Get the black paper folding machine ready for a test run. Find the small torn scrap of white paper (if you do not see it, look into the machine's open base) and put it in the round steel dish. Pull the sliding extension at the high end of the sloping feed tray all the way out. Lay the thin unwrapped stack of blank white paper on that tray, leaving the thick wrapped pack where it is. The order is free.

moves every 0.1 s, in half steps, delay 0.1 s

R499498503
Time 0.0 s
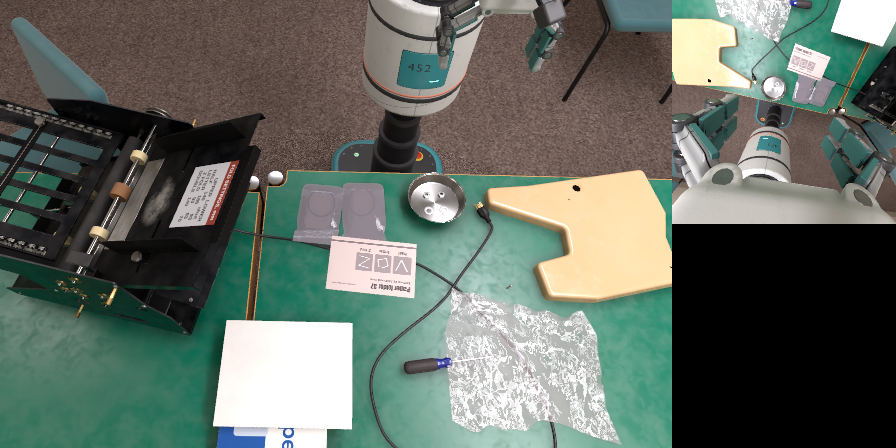C563 R553623383500600500400500503120e555523497

R499500503
R498506504e501508497
R497514502e499518498
R498522501e501528497
R499528503e499534498
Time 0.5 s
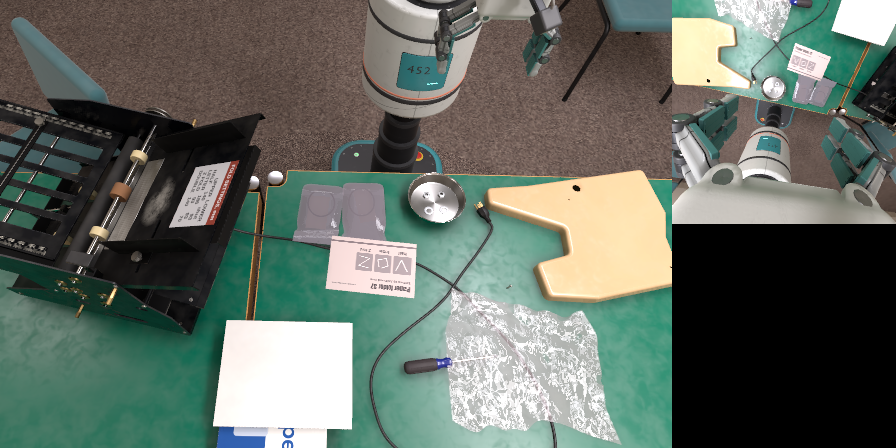C563 R553626383500600500400500503120e555525497

R499536503e499538498
R498544504e499540496
R498548504e500540493
R499544503e499540496
R498538501e501540497
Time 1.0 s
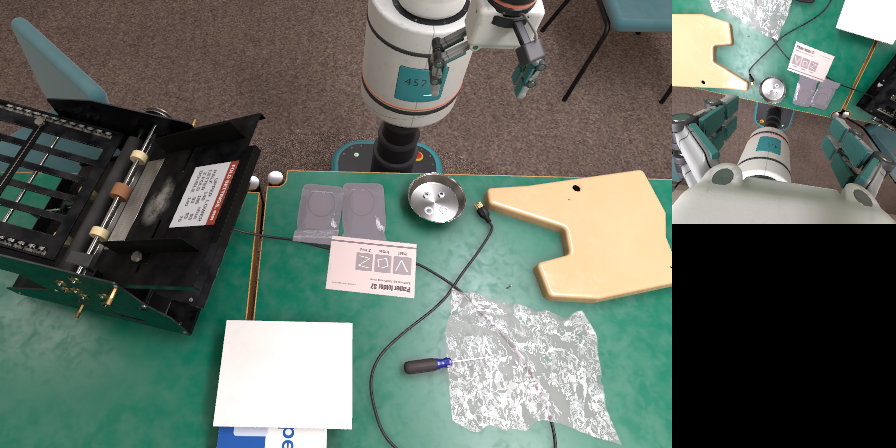C563 R553639383500600500400500503120e555535496

R498536501e501540497
R498536504e501540497
R499538503e501540497
R499536503e501540497
R499538503e501540497
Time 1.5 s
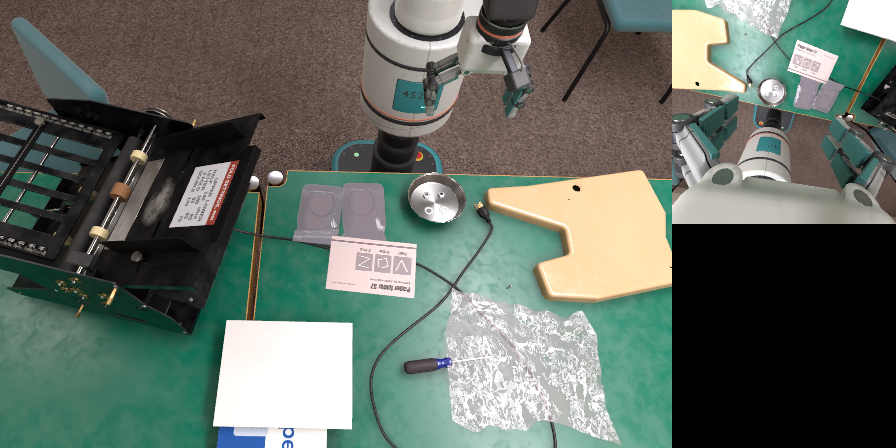C563 R553650383500600500400500502120e555547496

R498536504e501540497
R497538502e501540497
R498538501e501540497
R499536503e499540498
R499536503e499540498
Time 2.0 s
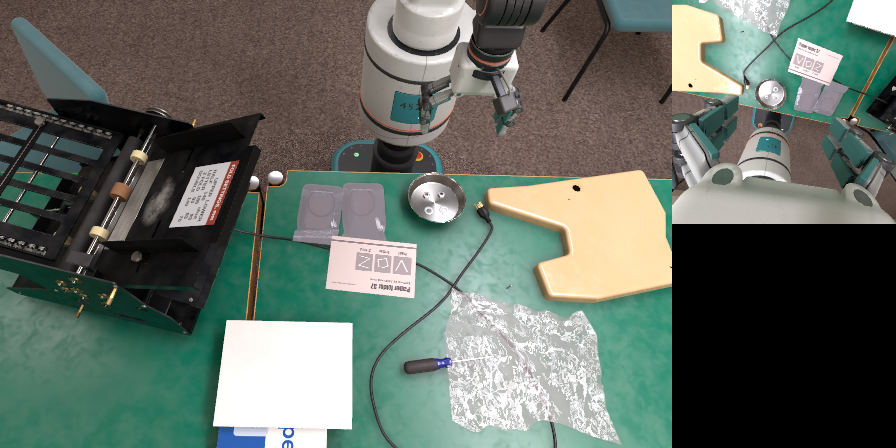C563 R553661383500600500400500502120e555558496

R499536503e501540497
R498538501e501540497
R498536501e501540497
R499536503e499540498
R498538504e500540500
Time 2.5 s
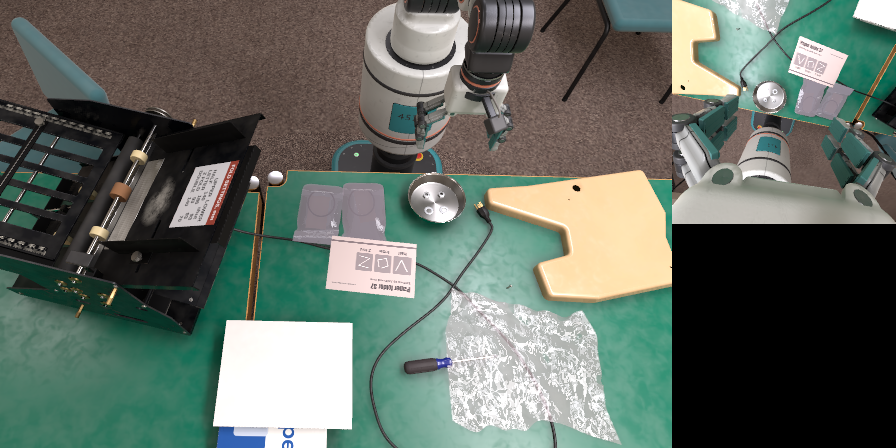C563 R553672383500600500400500502120e555569496

R498538504e499540498
R498538501e501540497
R498538501e501540497
R499536503e499540498
R499536503e500540500
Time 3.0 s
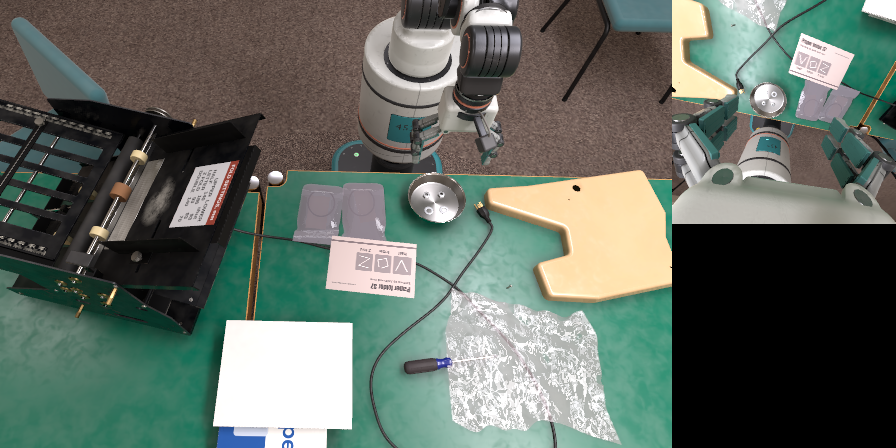C563 R553684383500600500400500502120e555580496

R499536503e501540497
R498536501e499540498
R498532501e500540500
R499524503e499538503
R499514503e499526503
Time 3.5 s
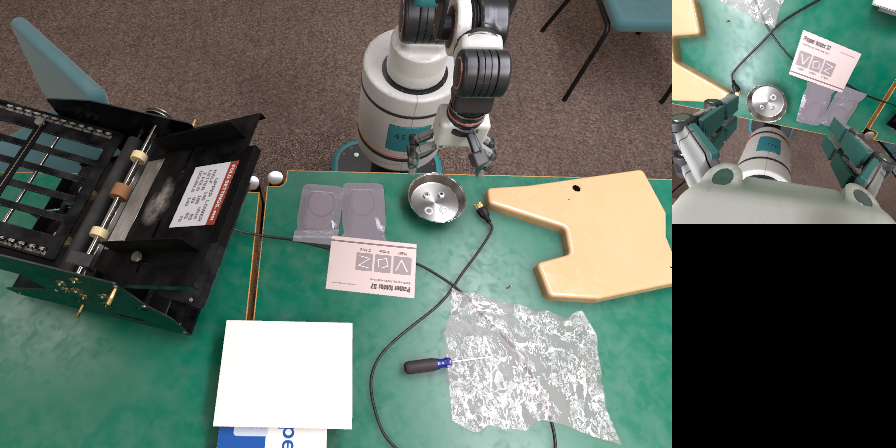C563 R553694383500600500400500502120e555592496

R499506503e499510498
hold
hold
hold
R482504498498506504495
R465508494494514509486
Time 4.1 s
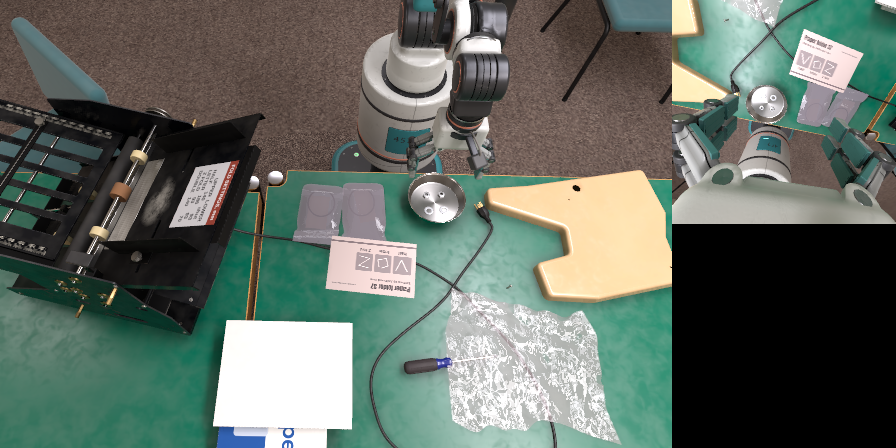C563 R553695383500600500400500502120e555595497

R448514491491522516500
R439518488489526519478
R433518487489528519500
R431518486489528519491
R432518488488528522500
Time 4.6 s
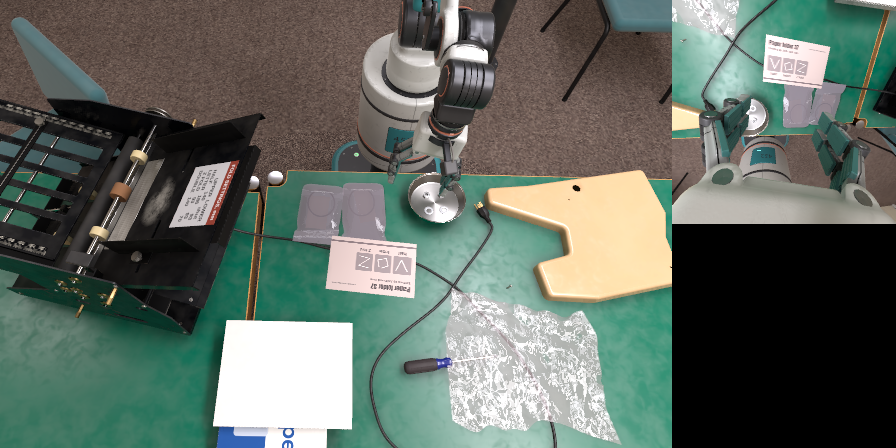C563 R539700380485599494404487524096e555595495

R433518487488530522490
R433518487487530521500
R432518485487528521491
R435518486490528521500
R435518486490528521490
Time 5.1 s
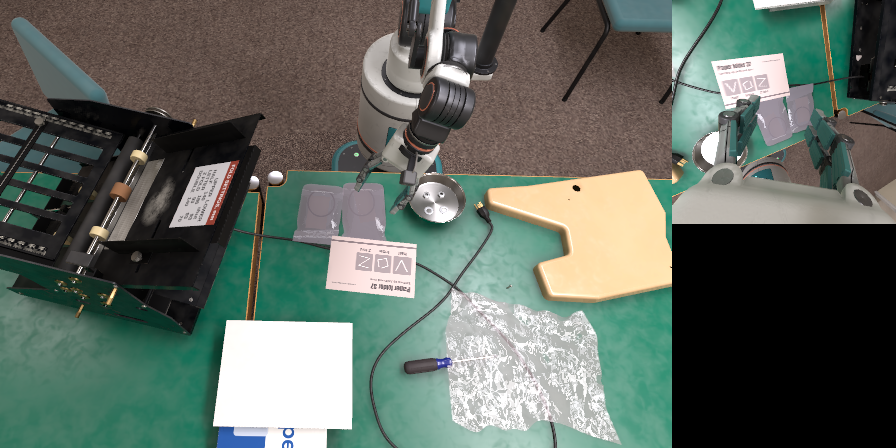C563 R520706375464593491418474551069e554595487

R437518484488528522500
R440518485488530522491
R441520484489530519500
R444520484489528519491
R444520484488528522500
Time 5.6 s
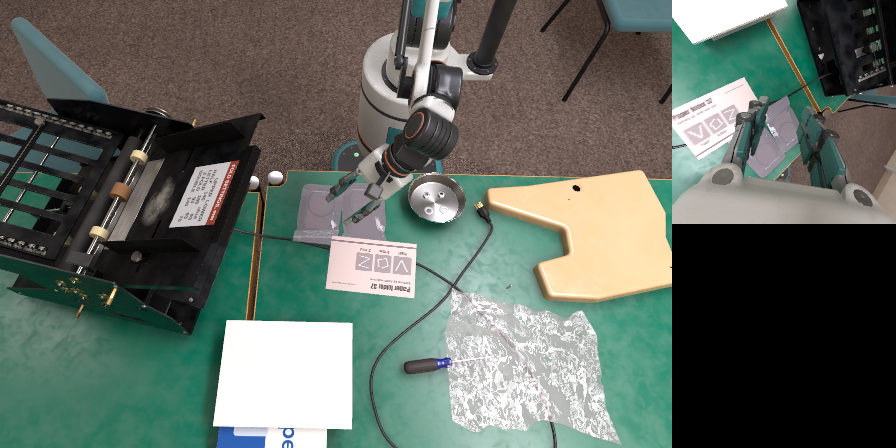C563 R503712371445583495442466574050e552598473

R447520485488530522491
R448520484489530519500
R448520484489528519495
R448520484490528521500
R451520484490528521500
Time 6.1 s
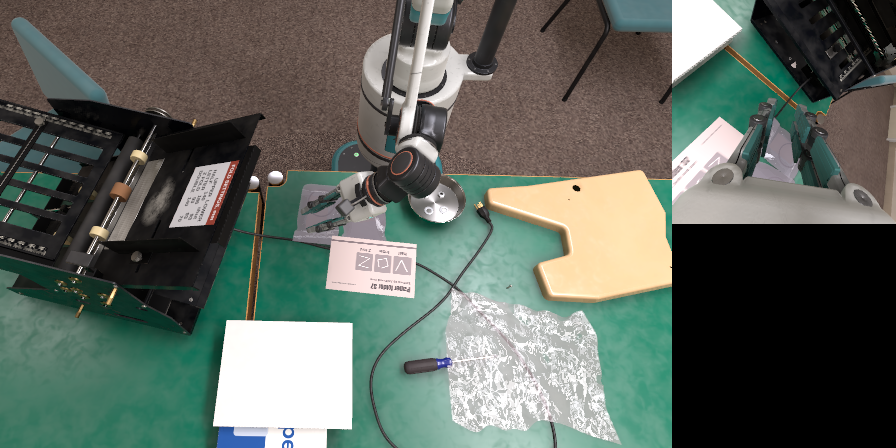C563 R488718366429571504472467590026e548604455

R453522483489530519500
R452522482487530521500
R450522483490528521500
R451522484490528521500
R452522486489528519500
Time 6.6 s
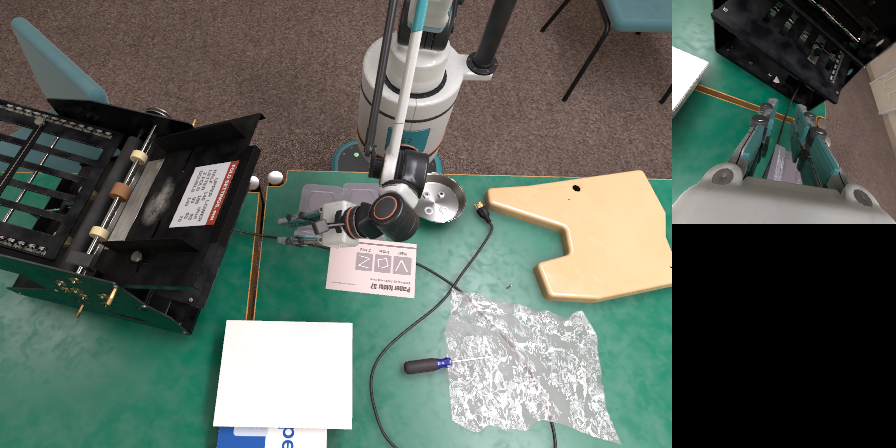C563 R474725361420557519504474596026e542616436

R452522486489528519500
R453522488489528519500
R456524491489528519500
R458526494490528521500
R461526499489528519500
